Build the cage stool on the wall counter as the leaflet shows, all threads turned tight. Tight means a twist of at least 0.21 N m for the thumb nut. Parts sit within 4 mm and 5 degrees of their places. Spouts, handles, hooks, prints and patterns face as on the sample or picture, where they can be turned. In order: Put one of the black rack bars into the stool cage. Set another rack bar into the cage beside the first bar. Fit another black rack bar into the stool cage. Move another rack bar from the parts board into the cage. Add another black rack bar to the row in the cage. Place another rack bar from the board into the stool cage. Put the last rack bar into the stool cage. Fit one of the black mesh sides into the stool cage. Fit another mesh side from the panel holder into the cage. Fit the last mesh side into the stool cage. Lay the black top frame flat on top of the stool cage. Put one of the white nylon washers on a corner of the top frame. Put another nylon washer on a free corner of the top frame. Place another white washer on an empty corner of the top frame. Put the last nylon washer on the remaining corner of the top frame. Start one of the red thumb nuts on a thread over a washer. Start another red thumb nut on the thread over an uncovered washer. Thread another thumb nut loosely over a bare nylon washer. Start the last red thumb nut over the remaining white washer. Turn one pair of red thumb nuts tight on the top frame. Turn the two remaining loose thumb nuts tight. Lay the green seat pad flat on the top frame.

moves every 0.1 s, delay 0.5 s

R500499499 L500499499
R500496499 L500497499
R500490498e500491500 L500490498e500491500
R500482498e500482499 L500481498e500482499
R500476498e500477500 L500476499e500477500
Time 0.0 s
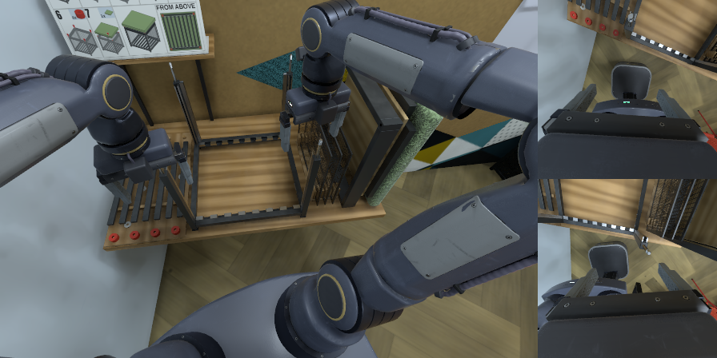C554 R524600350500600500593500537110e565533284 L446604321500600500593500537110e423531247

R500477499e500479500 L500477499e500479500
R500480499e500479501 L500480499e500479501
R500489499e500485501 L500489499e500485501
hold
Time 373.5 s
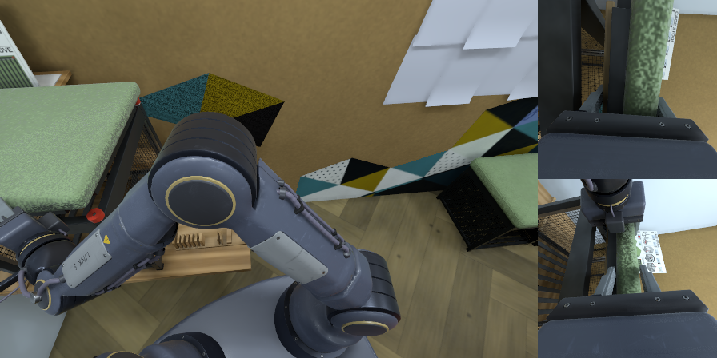C554 R379602309418506557499400509044e486548290 L340608321463509593499400509076e401540237

hold
hold
R501496499
hold
hold
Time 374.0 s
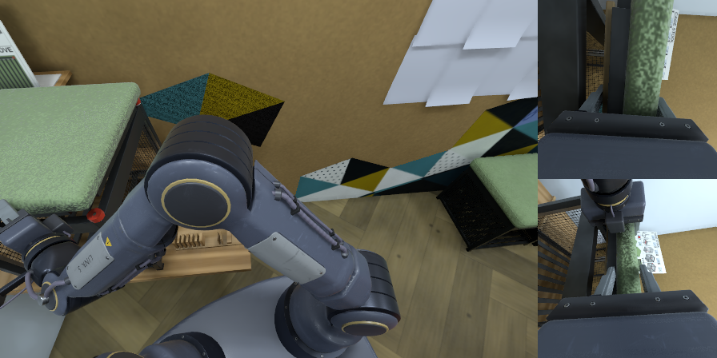C554 R379603309418505557499400508044e485549290 L340609321463508593499400508076e400541239

hold
hold
hold
L503498500
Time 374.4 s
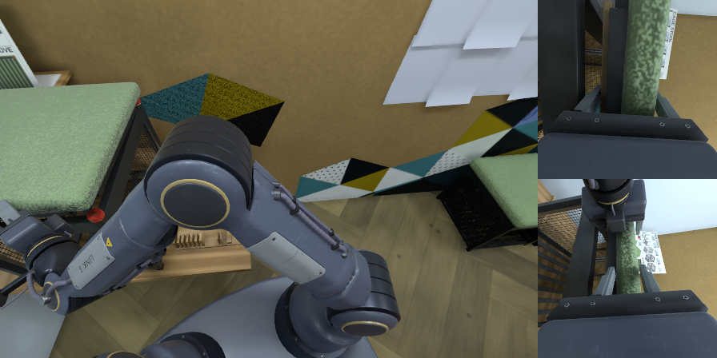C554 R379604309418505556499400507044e485549291 L340608321464506593500400506086e399542239

L504498501
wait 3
L506498488
L511497475
L516496462
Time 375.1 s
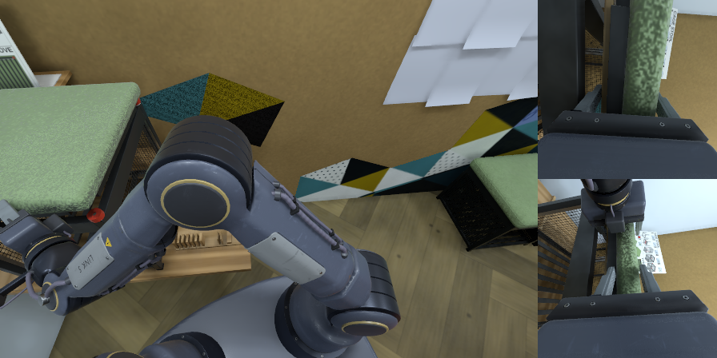C554 R379604309418505557499400508044e485549290 L341608321464506593499400506086e399541239

L519496455
L520496452
R502498499 L520496454
R502503499504500501500 L517497463
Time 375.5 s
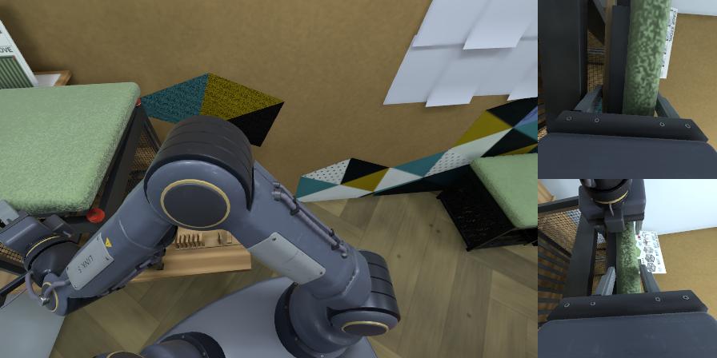C554 R379604309418505557499400508044e485549290 L342608318464506593499400506086e400541238

R502509498506500501500 L512497474
R502512497506500501500 L507498486
R501511498506500501500
R501511498506500501500
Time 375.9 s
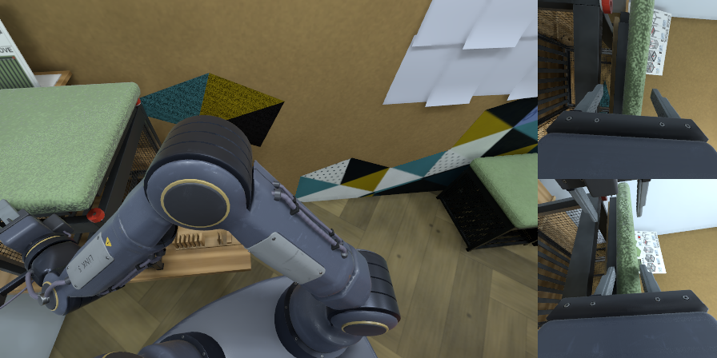C554 R379604309418505557499400508044e485549291 L349607299463506593499400506086e408537231

R502510498506500501500
R502505499
hold
R502498500503500501500
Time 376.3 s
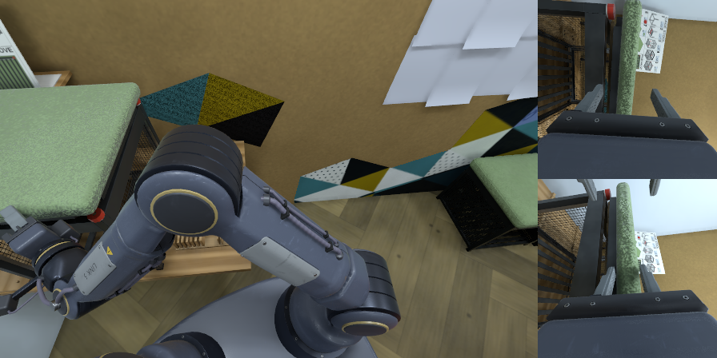C554 R379609309418502557499400503044e482552290 L353606290464506593499400506086e413535229

hold
hold
R502499500502500500514
hold
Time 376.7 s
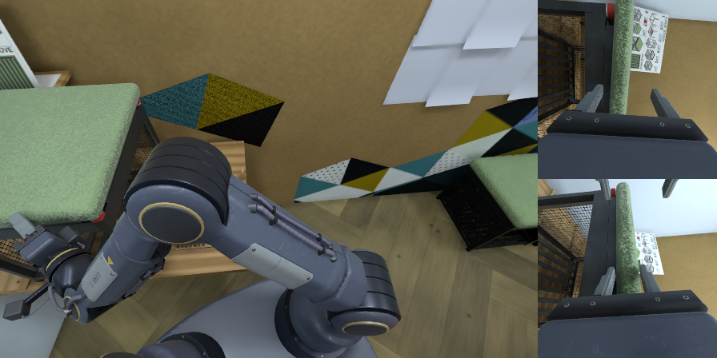C554 R379613308418500557500400499044e479555289 L353606290464506593499400506086e413535229

hold
hold
R501501498
R501500498501500500500
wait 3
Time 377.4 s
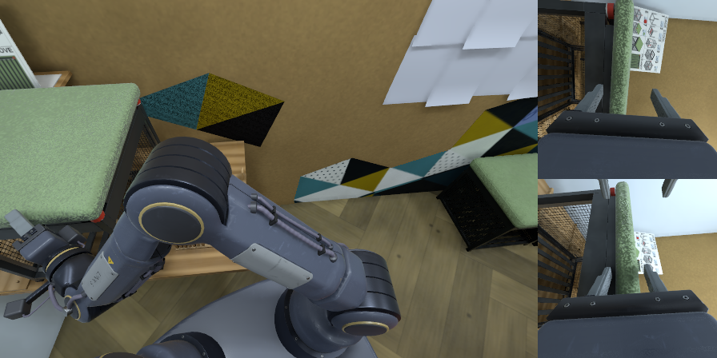C554 R379612308418499557500400498058e478555289 L353606290464506593499400506086e412535229

hold
R502499500
R503499500
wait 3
R502499490
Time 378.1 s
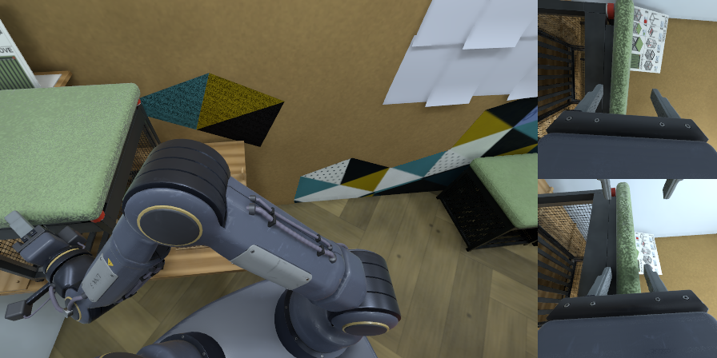C554 R379613308418498557500400497058e478555289 L353606290464506593499400506086e412535229

R503497481
R504484478
R504469483
R503459488
R502454493
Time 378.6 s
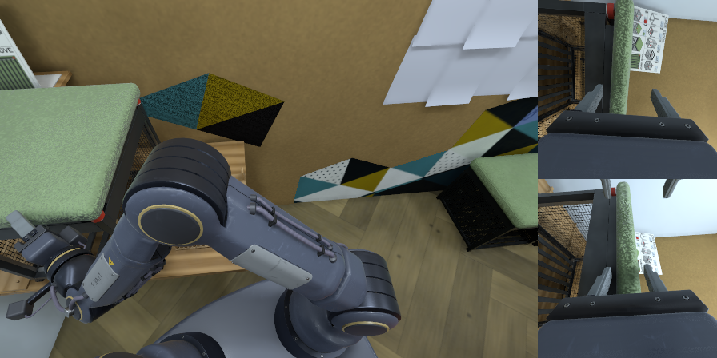C554 R379613308418499557500400497058e478555289 L353606290464506593499400506086e412535229

R502454494
R502458495
R502467496
R502477497
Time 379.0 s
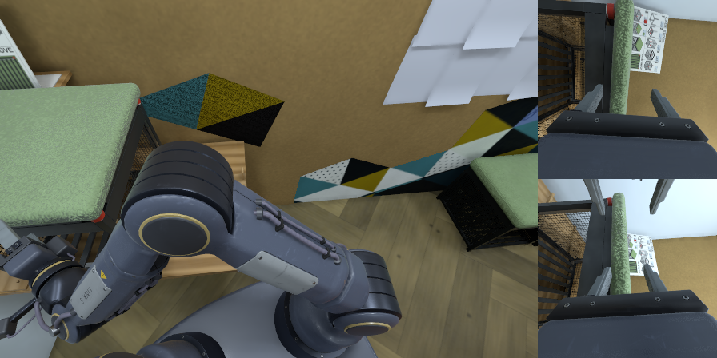C554 R380606301418498557500400497058e481551285 L353606290464506593499400506086e413535229

R502488498
hold
R501499500
hold
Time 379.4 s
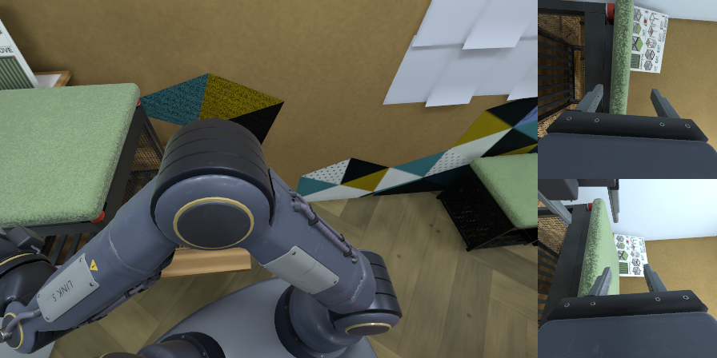C554 R380588298418499557500400497058e490544284 L353606290464506593499400506086e412535229

hold
hold
hold
hold
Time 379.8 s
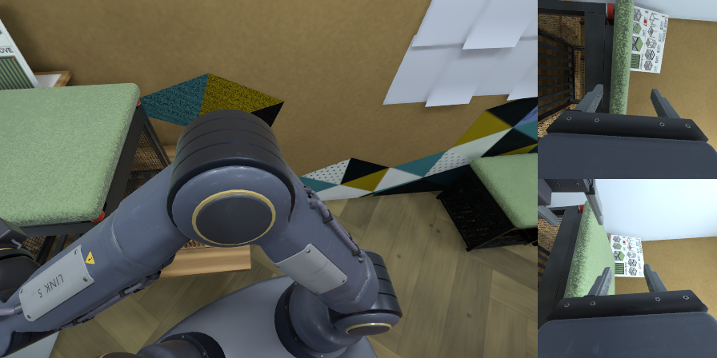C554 R381582297418499557500400497058e493542284 L353606290464506593499400506086e412535229

hold
hold
hold
hold
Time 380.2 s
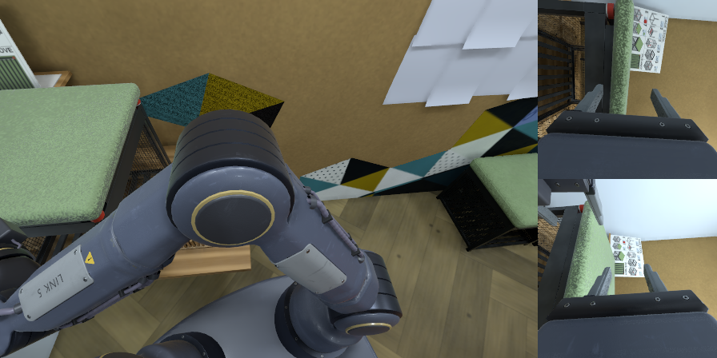C554 R380582297418498557500400497058e493542284 L353606290464506593499400506086e412535229

hold
hold
hold
hold
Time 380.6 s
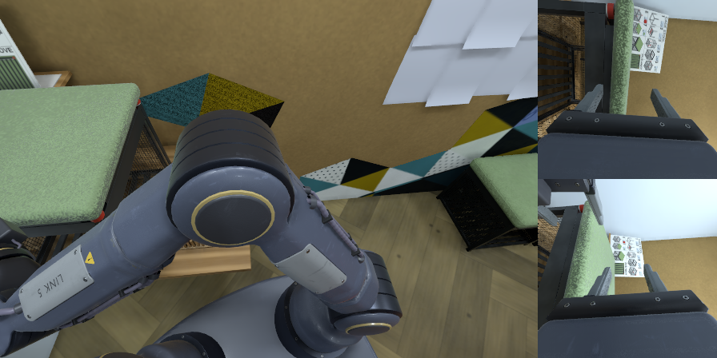C554 R380582297418498557500400497058e493542284 L353606290464506593499400506086e412535229

done
